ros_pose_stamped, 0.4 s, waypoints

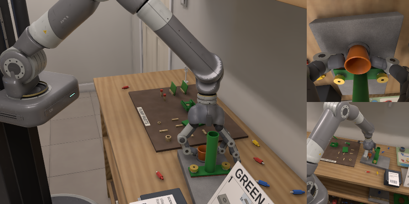R 672 58 48, 6 -18 -98, 94 34 0, 43, tips 0 -34 158, 30 100 174, 0 31 161, -30 100 174. Camera 818 -793 675, -31 83 -46, 94 35 0
pose: {position: {x: 0.6717, y: 0.0577, z: 0.0484}, orientation: {x: 0.570, y: 0.816, z: -0.056, w: 0.077}}
gripper: {position: 0.0425}
thumb: {thumb_x: 0.0000, thumb_y: -0.0344, thumb_z: 0.1579}
index: {index_x: 0.0303, index_y: 0.1000, index_z: 0.1736}
middle: {middle_x: 0.0000, middle_y: 0.0315, middle_z: 0.1607}
ring: {ring_x: -0.0303, ring_y: 0.1000, ring_z: 0.1735}

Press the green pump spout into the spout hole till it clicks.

pose: {position: {x: 0.6710, y: 0.0596, z: 0.0584}, orientation: {x: 0.570, y: 0.817, z: -0.057, w: 0.071}}
gripper: {position: 0.0484}
thumb: {thumb_x: 0.0000, thumb_y: -0.0372, thumb_z: 0.1580}
index: {index_x: 0.0303, index_y: 0.1221, index_z: 0.1586}
middle: {middle_x: 0.0000, middle_y: 0.0337, middle_z: 0.1598}
ring: {ring_x: -0.0303, ring_y: 0.1231, ring_z: 0.1587}
